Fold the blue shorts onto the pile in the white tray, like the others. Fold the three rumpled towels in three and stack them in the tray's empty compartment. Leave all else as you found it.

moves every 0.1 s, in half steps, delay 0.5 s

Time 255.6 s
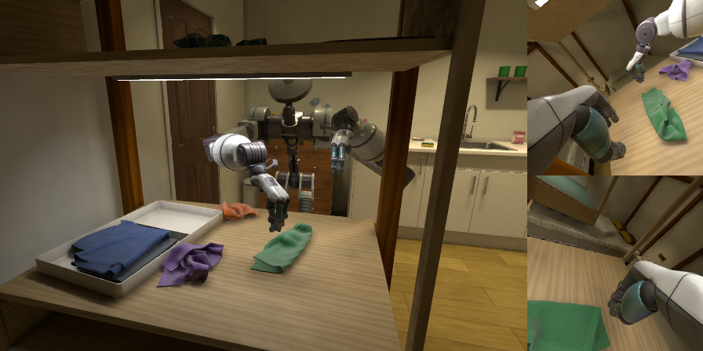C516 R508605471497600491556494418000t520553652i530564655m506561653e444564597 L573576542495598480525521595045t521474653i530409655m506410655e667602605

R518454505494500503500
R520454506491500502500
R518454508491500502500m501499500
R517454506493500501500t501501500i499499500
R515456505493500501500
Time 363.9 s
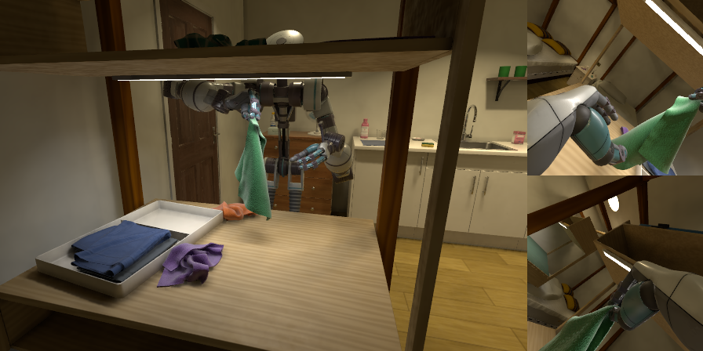C516 R490524523524557422556426463000t520545652i530564655m506563655e383495656 L532567541408530477476500597056t521480653i530404654m506404655e614614670

L457516483501526513500t500500499i501500500m500501500
L458516481501526513500t500502500i500500501
L457518480500526511500i500498501
L460516480500524511500
L475508488500514508500
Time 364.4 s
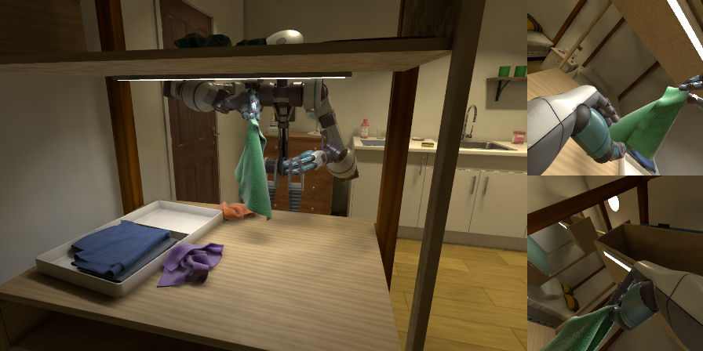C516 R490524523524557422556426463000t520545652i530564655m506563655e383494656 L521571537402520500499499600041t521472653i530411654m506410654e618609659

hold
hold
hold
hold
hold
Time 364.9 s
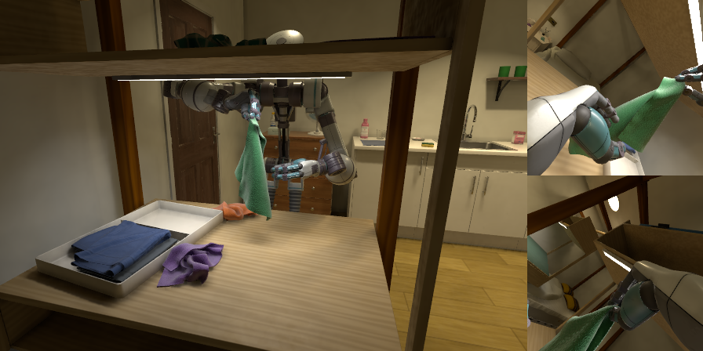C516 R490524523524557422556426463000t520545652i530564655m506563655e383494656 L511574533403510520520500598042t521473653i530411655m506411654e611607649

L499500499
hold
hold
hold
hold
